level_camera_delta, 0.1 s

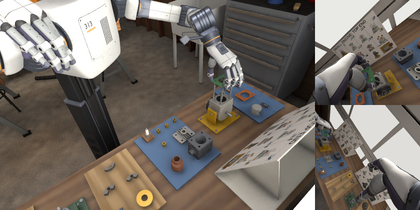R -240 174 362, 0 100 0, 91 0 -41, 96, tips 15 -12 123, 21 106 124, 4 106 125, -13 107 122, -28 104 102. L 182 454 606, 3 100 -3, -59 4 81, 56, tips 17 -9 125, 21 -79 126, 5 -79 125, -13 -107 122, -28 -104 102. Base. Camera 668, -7 67 74, 99 10 0

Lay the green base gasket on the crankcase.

R500500501 L500513500500501500485t500497500i500501500m500502500r500500500l500500500 B500500500
